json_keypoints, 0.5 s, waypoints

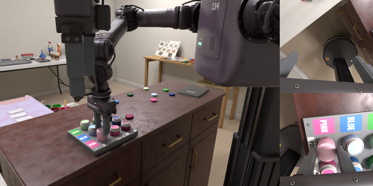R 453 -78 65, 0 0 -100, 64 -77 0, 39. L 450 246 342, 0 0 -100, 0 -100 0, 110. Base. Camera 392 587 429, -10 -94 -32, -99 10 3
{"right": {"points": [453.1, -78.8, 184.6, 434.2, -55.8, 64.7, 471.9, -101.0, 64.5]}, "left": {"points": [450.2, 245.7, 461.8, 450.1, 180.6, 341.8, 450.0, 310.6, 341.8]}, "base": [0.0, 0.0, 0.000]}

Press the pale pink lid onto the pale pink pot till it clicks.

{"right": {"points": [453.4, -79.0, 181.3, 430.0, -50.1, 61.4, 477.3, -106.9, 61.3]}, "left": {"points": [450.6, 245.7, 461.6, 450.4, 180.6, 341.6, 450.4, 310.6, 341.5]}, "base": [0.0, 0.1, 0.000]}
